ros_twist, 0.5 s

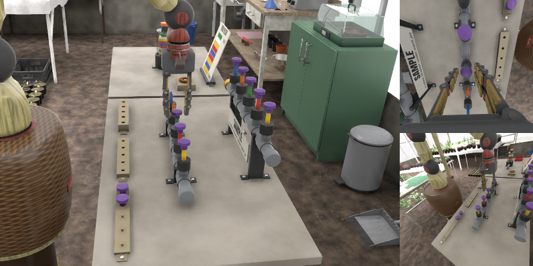R 514 100 167, 0 0 -100, -99 -11 0, 44. Camera 505 -1079 697, 6 89 -46, 100 -5 4

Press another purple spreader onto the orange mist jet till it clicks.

twist: {linear: {x: 0.000, y: 0.000, z: 0.013}, angular: {x: 0.00, y: 0.00, z: 0.00}}
gripper: {position: 0.044}
